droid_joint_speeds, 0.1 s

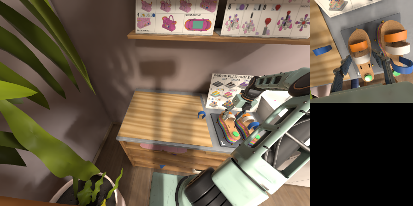R joints 51 48 26 81 -23 56 -20, 505 -332 118, 0 0 -100, -1 -100 0, 78. Torso joints 376. Base. Camera 0 144 714, 69 8 -72, 12 -99 0

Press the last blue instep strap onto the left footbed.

[0.01, -0.15, 0.04, -0.02, 0.07, 0.16, -0.03, 0.44, 0.000, 0.000, 0.000, 0.00]
